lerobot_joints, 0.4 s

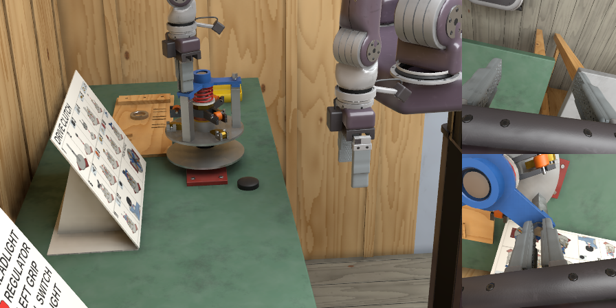R joints 0 37 24 80 0 39 -22, 512 -185 240, 0 0 -100, -38 92 0, 12. L joints 40 11 26 136 -1 6 -39, 230 330 250, 0 0 -100, 0 100 0, 94. Torso joints 835. Base. Camera 537 1544 856, -7 -90 -42, -100 9 -3
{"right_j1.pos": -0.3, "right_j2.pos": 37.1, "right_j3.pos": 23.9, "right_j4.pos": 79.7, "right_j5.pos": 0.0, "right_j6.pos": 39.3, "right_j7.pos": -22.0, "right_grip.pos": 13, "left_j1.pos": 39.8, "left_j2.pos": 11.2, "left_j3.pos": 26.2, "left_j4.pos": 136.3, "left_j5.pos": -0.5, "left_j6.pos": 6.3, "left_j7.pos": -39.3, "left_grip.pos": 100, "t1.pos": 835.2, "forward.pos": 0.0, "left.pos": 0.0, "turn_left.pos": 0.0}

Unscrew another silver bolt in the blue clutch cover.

{"right_j1.pos": -0.1, "right_j2.pos": 37.2, "right_j3.pos": 23.9, "right_j4.pos": 79.4, "right_j5.pos": 0.4, "right_j6.pos": 39.8, "right_j7.pos": -74.8, "right_grip.pos": 0, "left_j1.pos": 39.7, "left_j2.pos": 11.2, "left_j3.pos": 26.2, "left_j4.pos": 136.3, "left_j5.pos": -0.6, "left_j6.pos": 6.3, "left_j7.pos": -39.2, "left_grip.pos": 100, "t1.pos": 835.2, "forward.pos": 0.0, "left.pos": 0.0, "turn_left.pos": 0.0}
